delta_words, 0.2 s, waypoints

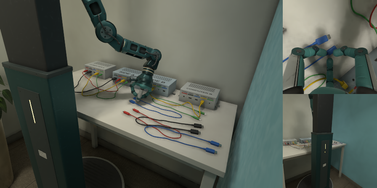R 3 442 882, -27 95 18, 12 -16 98, 21, tips 0 -19 136, 16 9 136, -16 9 136. Base. Camera 454, 2 43 90, 100 -5 0

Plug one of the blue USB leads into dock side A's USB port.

R down 9 tipaway 0 close 3t500503500i498499501m502499500
